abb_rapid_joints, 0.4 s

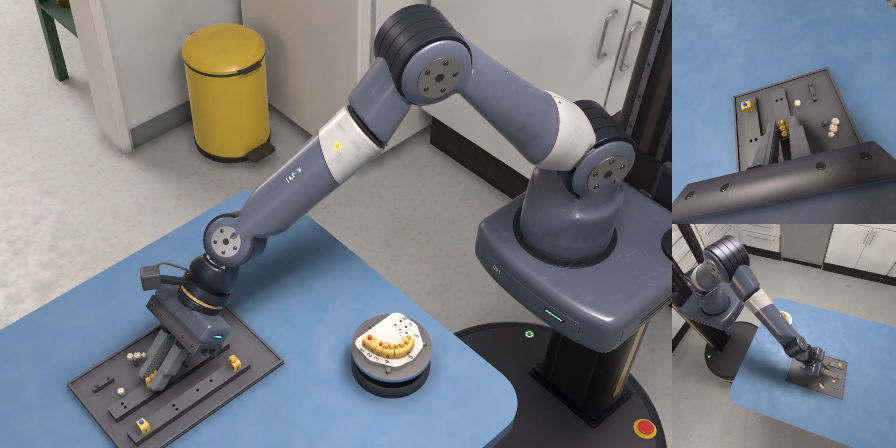R joints 19 55 72 -127 -18 -66, 718 -166 36, 69 2 -72, 3 -100 0, 16. Torso joints 513. Base. Camera 985 540 1061, -45 -54 -72, -77 64 0
MoveAbsJ [18.8,54.6,72.2,-127.5,-18.1,-66.2], vmax, fine, tool0;
g_MoveTo 16.0;
Set_torso [513.3];
Set_base [0.0,0.0,0.0];

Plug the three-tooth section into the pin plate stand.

MoveAbsJ [18.9,53.6,72.2,-130.0,-18.8,-63.6], vmax, fine, tool0;
g_MoveTo 10.1;
Set_base [0.2,0.0,0.0];
